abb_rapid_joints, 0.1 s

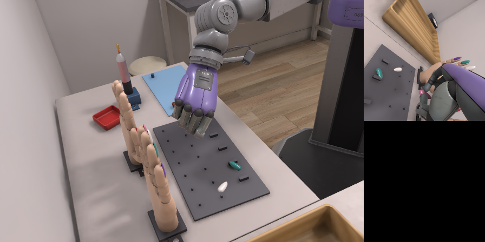R joints 25 86 115 26 -49 -71, 721 -241 897, 20 -30 -93, 88 48 3, 0, tips 18 37 104, 19 57 103, 7 33 78, -8 30 70, -17 31 62. Torso joints 630. Base. Camera 1126 35 1312, -64 -47 -61, -52 85 -11
MoveAbsJ [24.7,85.8,115.0,26.2,-49.1,-70.8], vmax, fine, tool0;
g_MoveTo 0.0;
Set_thumb [18.0,36.9,104.1];
Set_index [19.0,57.5,103.4];
Set_middle [7.2,33.2,77.5];
Set_ring [-7.9,29.6,69.9];
Set_little [-16.8,30.9,61.9];
Set_torso [630.0];
Set_base [0.0,0.0,0.0];

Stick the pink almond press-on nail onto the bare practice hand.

MoveAbsJ [25.1,86.3,104.5,26.9,-44.0,-79.0], vmax, fine, tool0;
Set_thumb [17.8,38.0,102.9];
Set_index [19.4,54.6,102.0];
Set_middle [7.1,32.9,77.0];
Set_ring [-8.0,29.5,68.8];
Set_little [-16.6,31.1,62.5];
Set_base [0.1,0.0,0.0];
